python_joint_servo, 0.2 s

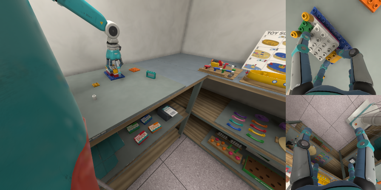R joints 72 73 -47 98 -83 108 133, 456 -360 299, 0 0 -100, 1 100 0, 126, tips 0 -73 123, 72 0 123, 0 72 123, -72 0 123. L joints 52 96 -82 89 -89 57 3, 360 643 63, 1 17 -99, 100 -8 -1, 25, tips 0 19 121, 75 0 122, 0 -20 122, -75 0 122. Torso joints 463. Base. Head 52 34. Camera 131 69 274, 51 65 -57, 78 -62 0
right.servo_j([1.263, 1.269, -0.817, 1.717, -1.452, 1.877, 2.328])
right.gripper.move(0.126)
right.move_thumb(0.000, -0.073, 0.123)
right.move_index(0.072, 0.000, 0.123)
right.move_middle(0.000, 0.072, 0.123)
right.move_ring(-0.072, 0.000, 0.123)
left.servo_j([0.899, 1.677, -1.433, 1.550, -1.551, 0.999, 0.044])
left.gripper.move(0.025)
left.move_thumb(0.000, 0.019, 0.121)
left.move_index(0.075, 0.000, 0.122)
left.move_middle(0.000, -0.020, 0.122)
left.move_ring(-0.075, 0.000, 0.122)
torso.move(0.463)
base.move(0.000, 0.000, 0.000)
head.move(0.901, 0.602)

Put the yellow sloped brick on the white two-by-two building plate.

left.servo_j([0.900, 1.679, -1.431, 1.553, -1.549, 1.001, 0.043])
left.gripper.move(0.011)
left.move_thumb(0.000, 0.016, 0.120)
left.move_index(0.076, 0.000, 0.122)
left.move_middle(0.000, -0.014, 0.119)
left.move_ring(-0.076, 0.000, 0.122)
head.move(0.899, 0.602)
